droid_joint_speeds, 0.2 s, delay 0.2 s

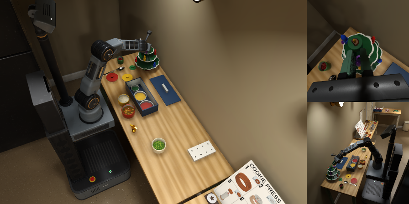R joints -22 24 97 -120 -21 -75, 590 282 238, 53 56 -63, 73 -69 0, 13. Torso joints 484. Base. Camera -54 -964 1397, 31 52 -79, 89 -45 6

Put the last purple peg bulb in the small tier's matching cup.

[-0.03, 0.07, -0.07, -0.02, 0.02, 0.04, 0.91, 0.000, 0.000, 0.000, 0.00]
